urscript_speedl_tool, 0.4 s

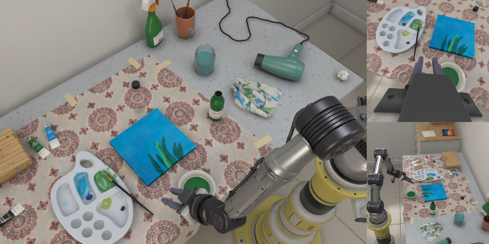R -49 841 291, -56 71 44, 61 0 79, 24. Camera 937, -1 85 53, 100 1 0

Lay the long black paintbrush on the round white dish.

speedl(in_tool([-0.018, -0.121, -0.005, -0.01, 0.00, 0.00]), a=5)
rq_move(178)
